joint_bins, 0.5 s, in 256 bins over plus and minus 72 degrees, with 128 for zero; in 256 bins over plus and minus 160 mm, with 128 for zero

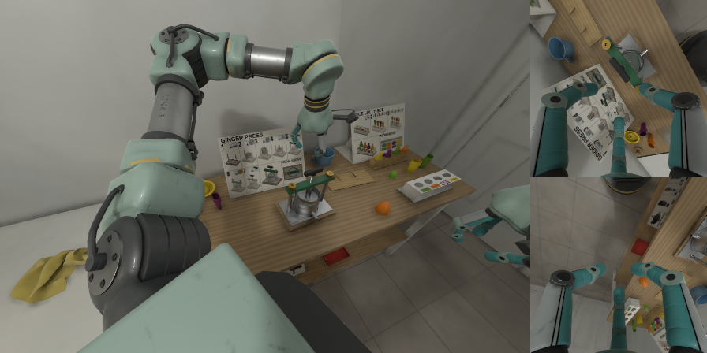R joints 94 25 -75 95 -137 131 143, 520 -102 350, 7 1 -100, 51 86 4, 42, tips 0 -29 147, 25 14 147, -24 15 146. L joints 129 52 -120 109 -111 93 -95, 515 312 380, 28 7 -96, -46 -87 -20, 67, tips 0 41 146, 36 -21 146, -36 -20 147. Torso joints 504. Base. Head 48 43. Camera 83 62 694, 49 54 -69, 74 -67 0

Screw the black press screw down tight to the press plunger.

128 128 128 127 128 128 128 75 128 128 128 128 128 128 128 128 128 137 137 129 151 122 135 139 119 128 128 128 128 128 128 128 128 128 128 128 128 128 128 128
